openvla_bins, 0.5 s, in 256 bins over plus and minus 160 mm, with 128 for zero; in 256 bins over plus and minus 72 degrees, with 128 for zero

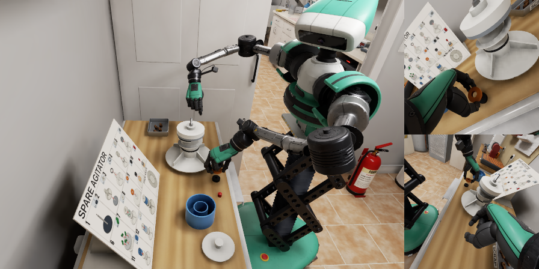R -6 -114 1271, 15 83 53, -9 55 -83, 8, tips 15 30 124, 15 63 125, 6 43 74, -10 40 66, -22 39 60. L 58 138 1028, -8 83 55, 99 2 11, 31, tips 15 -21 124, 24 -68 126, 6 -67 125, -10 -42 56, -22 -41 51. Base. Camera 751, 6 -83 -56

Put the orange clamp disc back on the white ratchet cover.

128 128 128 128 128 128 22 128 128 128 128 128 128 128 128 128 128 128 128 128 128 128 126 72 99 129 128 127 41 128 127 128 128 128 128 128 129 128 127 127 128 128 127 128 128 128 128
